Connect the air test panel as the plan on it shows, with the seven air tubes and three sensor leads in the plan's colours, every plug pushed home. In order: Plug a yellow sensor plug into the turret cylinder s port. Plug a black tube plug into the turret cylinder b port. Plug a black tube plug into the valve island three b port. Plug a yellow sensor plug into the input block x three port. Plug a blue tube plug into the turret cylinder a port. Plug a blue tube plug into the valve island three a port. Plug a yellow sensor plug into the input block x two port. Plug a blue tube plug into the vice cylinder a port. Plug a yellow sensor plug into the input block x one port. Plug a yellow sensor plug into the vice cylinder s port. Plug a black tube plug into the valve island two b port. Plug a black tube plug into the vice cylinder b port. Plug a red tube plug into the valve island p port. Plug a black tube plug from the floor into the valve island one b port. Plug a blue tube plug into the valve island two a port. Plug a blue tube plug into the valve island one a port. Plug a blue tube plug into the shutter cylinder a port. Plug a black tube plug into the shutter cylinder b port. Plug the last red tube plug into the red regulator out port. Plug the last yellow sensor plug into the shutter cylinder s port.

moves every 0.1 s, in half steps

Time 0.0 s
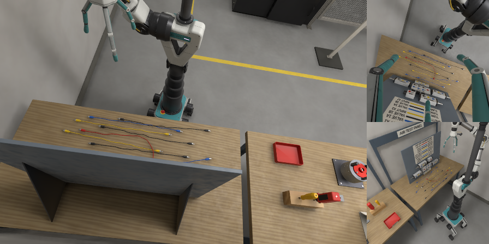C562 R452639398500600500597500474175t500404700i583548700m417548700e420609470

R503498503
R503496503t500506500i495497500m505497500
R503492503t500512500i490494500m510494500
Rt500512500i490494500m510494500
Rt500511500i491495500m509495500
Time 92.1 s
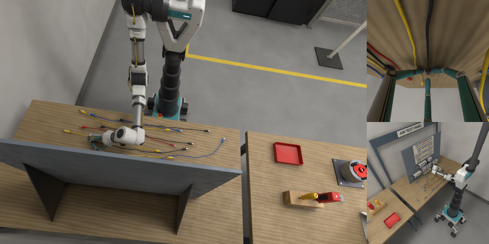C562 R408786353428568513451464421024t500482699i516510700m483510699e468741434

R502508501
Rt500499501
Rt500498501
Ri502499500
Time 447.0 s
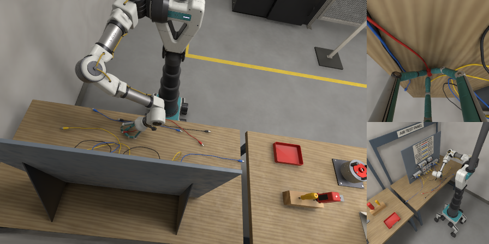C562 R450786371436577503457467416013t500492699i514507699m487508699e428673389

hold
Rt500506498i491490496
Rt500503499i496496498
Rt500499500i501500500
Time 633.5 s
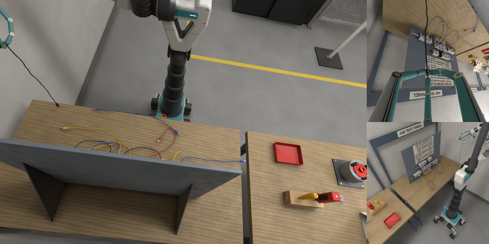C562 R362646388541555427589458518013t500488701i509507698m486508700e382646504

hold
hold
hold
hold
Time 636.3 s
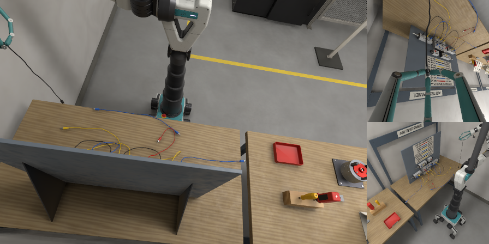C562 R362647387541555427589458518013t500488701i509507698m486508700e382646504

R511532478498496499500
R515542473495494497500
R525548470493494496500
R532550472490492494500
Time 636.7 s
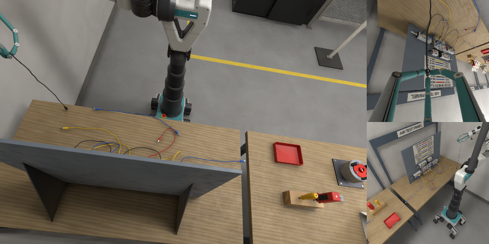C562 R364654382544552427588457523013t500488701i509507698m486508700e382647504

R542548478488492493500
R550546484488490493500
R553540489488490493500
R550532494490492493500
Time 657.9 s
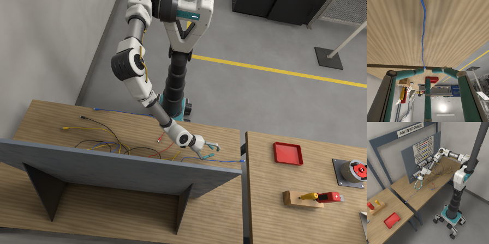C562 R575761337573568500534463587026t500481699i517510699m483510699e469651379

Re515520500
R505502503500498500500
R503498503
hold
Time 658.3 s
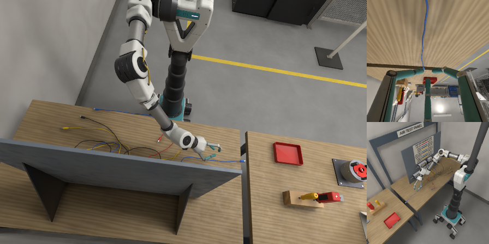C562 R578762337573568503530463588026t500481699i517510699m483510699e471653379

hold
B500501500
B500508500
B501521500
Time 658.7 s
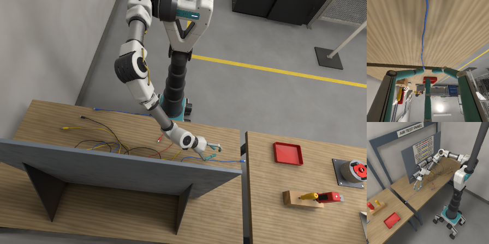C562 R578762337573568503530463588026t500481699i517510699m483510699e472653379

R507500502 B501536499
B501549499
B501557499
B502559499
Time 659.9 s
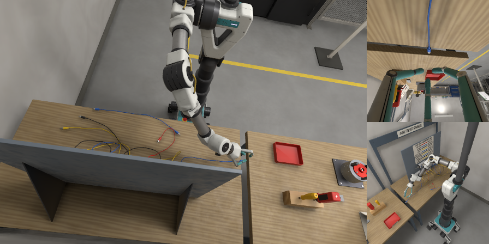C562 R621762331573568503531463588026t500481699i517510699m483510699e513653374

hold
hold
hold
hold
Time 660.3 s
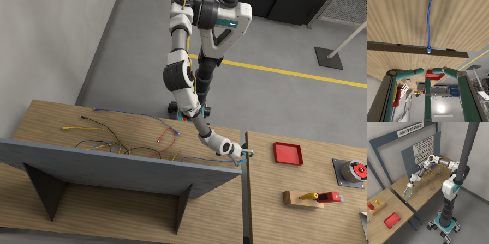C562 R622762331573568503531463588026t500481699i517510699m483510699e515653374

hold
hold
R503516503498500501500
R506536507496500501500e494548502
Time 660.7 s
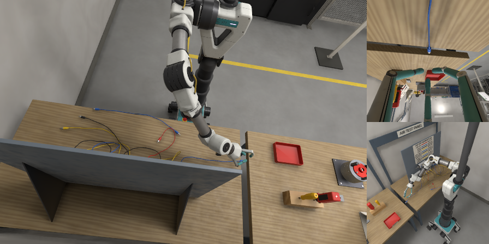C562 R622764331573568503531464588026t500481699i517510699m483510699e515654374

R509558508494500500500e495570504
R509566508494500500500
R506558507494500500500
R506542507
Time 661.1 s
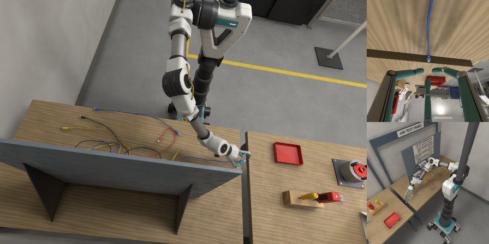C562 R623773332573568501530466589026t500481699i517510699m483510699e514665374

R505522505
R503510503
hold
hold
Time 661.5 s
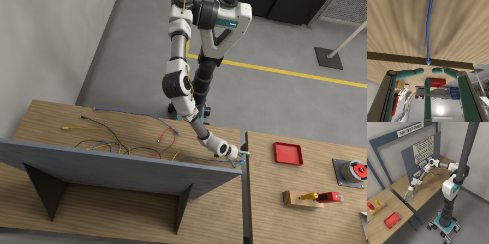C562 R624776332573568500531467589026t500481699i517510699m483510699e515668375

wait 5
R502500501
hold
hold
hold
R509510502499502504500t500502500i498499500m502499500
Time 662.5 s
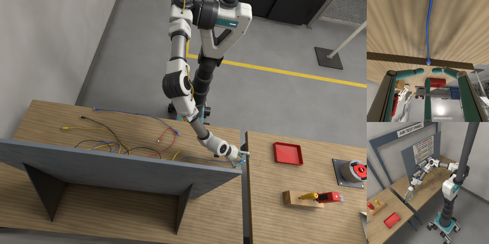C562 R624777332573568500531467589026t500481699i517510699m483510699e515668375

R515522502501504510500t500503499i496497499m505497499
R522540504502504516500t500512496i484491494m516491494
R524548504503506518500t500501500i498499500m502499500e554522506
R517546501t500507498i491495497m508495497
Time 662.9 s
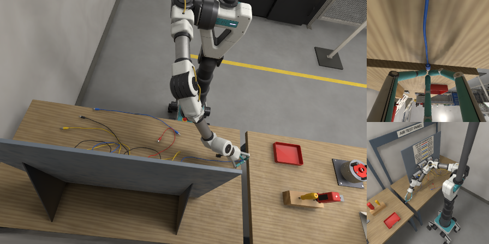C562 R626783332568573499535468588004t500489697i506504696m494504696e522669375

R509536502t500495502i507504503m493504503
R502520501t500496502
Rt500494503i509504504e499518504
Rt500497502i505501502
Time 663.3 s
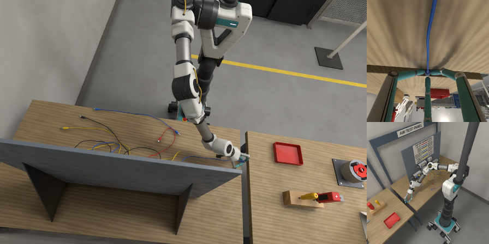C562 R627787332566575499537469588017t500484700i511508699m487507699e524673376

R501502502t500499500
Ri506501501
hold
Ri507500502
Ri508500502
hold
Ri509500502
hold
Ri510500502
Rt500514497i484488492
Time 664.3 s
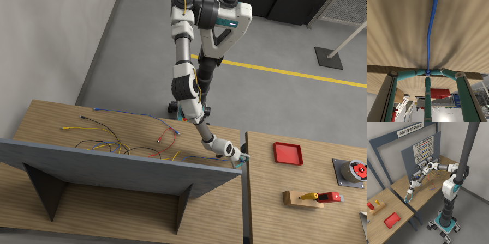C562 R627787332566575499537469588017t500484699i511508699m487507699e524674376

hold
Rt500514497
Rt500516496i490488495
Ri495487497
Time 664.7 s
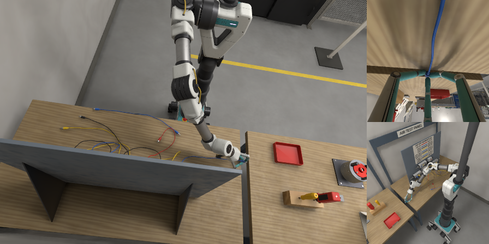C562 R627788332566575499537469588011t500489700i502509695m486508699e524674376

Rt500514496i498486498m501500501
hold
Rt500513495m502499500
Rm502498499
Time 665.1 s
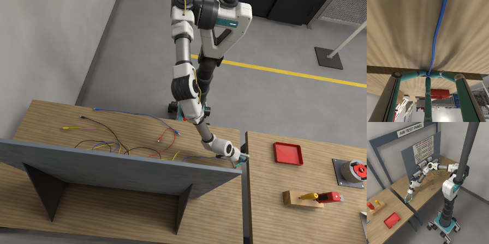C562 R627788332566575499537469588011t500490700i503510696m487509700e524674376

hold
hold
R501494502e496504501
R500490500e494506500
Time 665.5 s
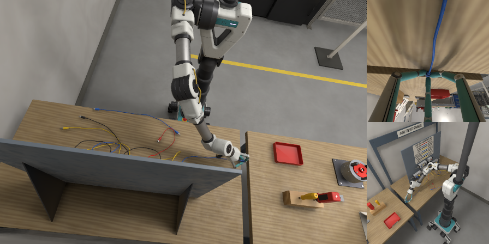C562 R627788332566575499537469588011t500490700i503510697m487508700e524674376

R496480495500502500500e484498501
R493472483499506498500
R479474456498514494500
R465484429497522488500
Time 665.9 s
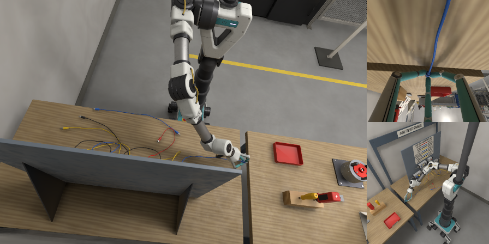C562 R625784329567574496539469587011t500490700i503510697m487508700e520674376

R451494410496528485500
R450498404496532485500
R454504413496530487500
R465512429497524488500
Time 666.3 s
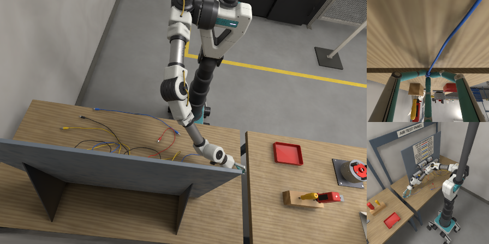C562 R617783312571568483551467579011t500490700i503510697m487508700e513682378

R479520454496516493500
R489522476
R498516492
hold
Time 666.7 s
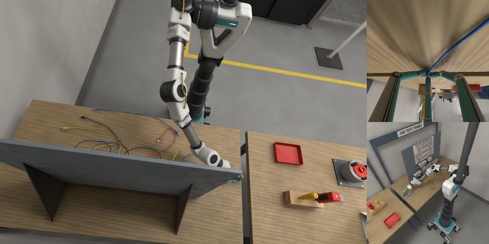C562 R614787306572566477555466576011t500490700i503510697m487508700e513688381

hold
hold
hold
Rt500510497i496492498m499500500
Rt500503499i499496499m499500500
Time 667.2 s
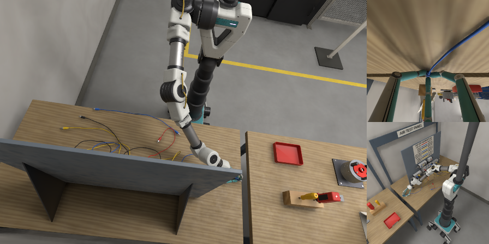C562 R614787305572566477555466576011t500490700i503511697m487508700e513689381

Rt500499500i501500500
Rt500498500m499500500
R501498502t500498500i502500500m499501500
Rt500497500i502500500m498502500
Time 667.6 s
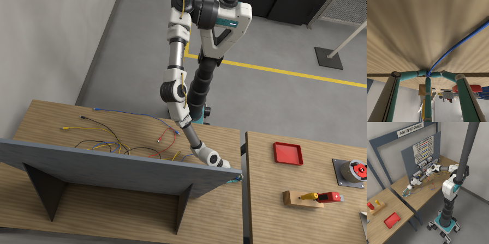C562 R614787306572566477555466576015t500489700i505512697m486509700e513689381

Rt500492500i507501500m495503500
Rt500490500i510500502m497501500
Rt500491500i509499502m500499500
Rt500492501i504498502
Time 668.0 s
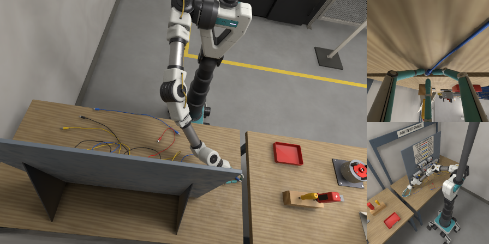C562 R614787306572565477555466576025t500483699i515512699m482511700e513689381

Ri501498501
Rt500500501i498496499m504497498
R501500502t500506498i493493497m509494496
R501488502t500507498i493494497m509495497
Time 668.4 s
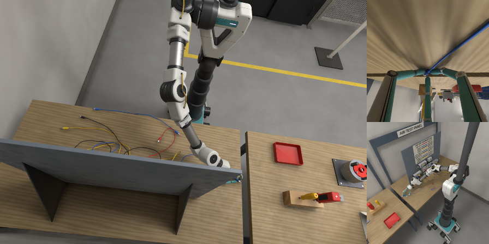C562 R614787305572565477555466576017t500484698i512508698m488507698e513688381

R501474504t500497501i504502502m496503502
R499458504501506502500i507504503
R496452507501514502500
R494456508501518504500i502501500
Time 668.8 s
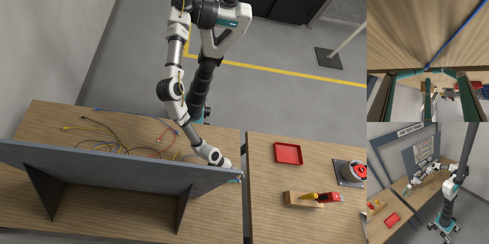C562 R613781306570566473559467573025t500481699i517510700m484509700e509683379

R492464509503518503500
R496476507501514504500
R500484506501510502500
R501490504501506502500
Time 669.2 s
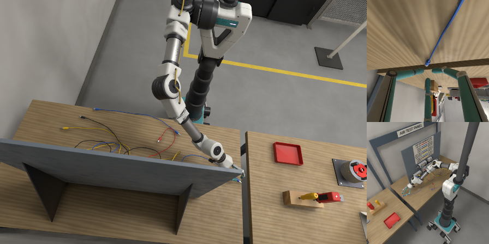C562 R612777306567568468566467568025t500481699i517510699m484509700e505678378

hold
R501498502
hold
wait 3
R507504502500506500500t500501500i499499500m501499500
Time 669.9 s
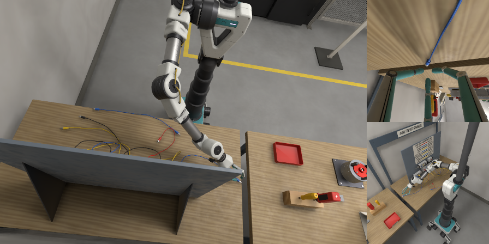C562 R612777306566568468566467567025t500481699i517510699m484509700e505678378

R511510501500514500500t500507498i491495497m509494497
R516522499500524500500t500502500i498499500m502499500
R520528498500532500500t500504499i495497498m505497498
R522536498500534500500t500510497i488493496m513493495
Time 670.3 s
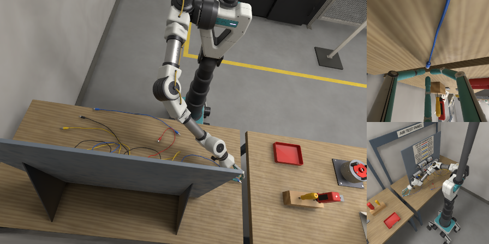C562 R614780305562568461573467559015t500485699i512507698m489506698e506683379

R518538499498530501500t500499501i502501501m497502501
R512536499
R506530500
R502518501500504500500
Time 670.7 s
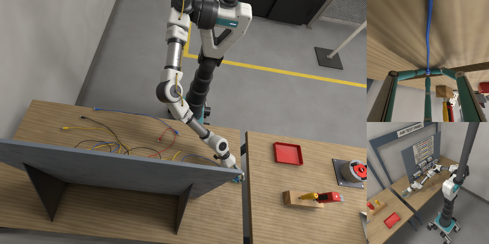C562 R616787304556568453581467549018t500484699i513508699m486508699e509692383

R502510501
hold
R503506503
hold
Rt500498501i502499501
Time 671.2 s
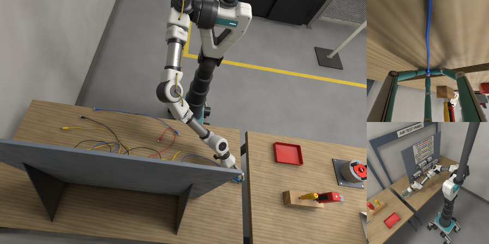C562 R616787304556568452581467548018t500486699i513509699m486508699e509693383

hold
Rt500497501
Ri503499501
hold
Rt500496501
Ri504499501
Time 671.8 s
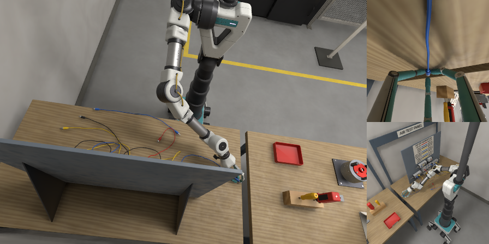C562 R616787304556568452581467548018t500485699i512508699m486508699e509693383

Rt500514497i483489493m501500500
hold
Rt500511498i486491494
Rt500506499i492486495
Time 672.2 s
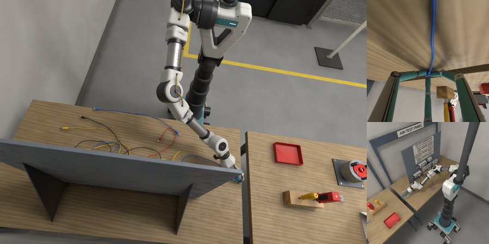C562 R616787304556568452581467548012t500490699i506510698m487508699e509693383

Ri495485496
Rt500507498
Rt500508498i495487496
hold
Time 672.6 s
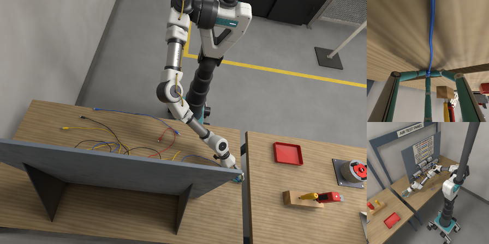C562 R616787304556568452581467548012t500489699i507509698m487508699e509693383

Ri495487496
hold
hold
R503500503
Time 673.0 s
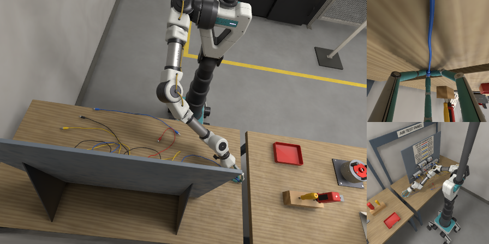C562 R616787304556568452581467548012t500490699i508509698m487508699e509693383

R503494503
R502480506
R498460513
R490434532499498496500
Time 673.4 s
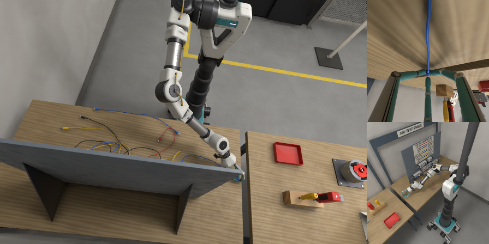C562 R615783305556568453581467548012t500489700i508508698m487508699e508691382

R480416555498498494500
R474404570497498490500
R469400575497500490500
R461400576497502488500
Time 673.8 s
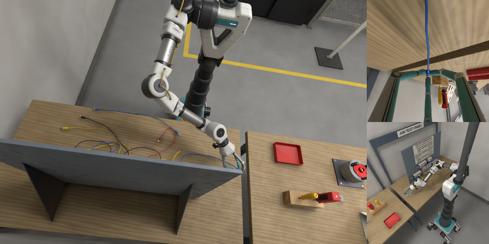C562 R611767317559564452579464549012t500489700i508508698m487508699e493684383

R452402574497502490500
R439406571497504490500
R430412568495506491500
R421420564495508491500
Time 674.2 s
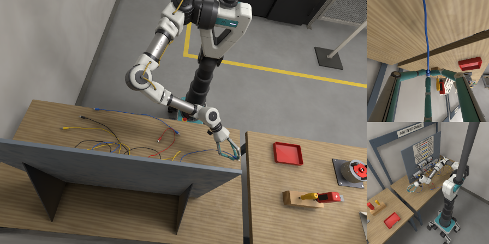C562 R600751329561560448579460547012t500489700i508508698m487508699e475680388

R415422560493508491500e396476559
R410426557494510493500
R408430555494510493500
R406430556494510493500
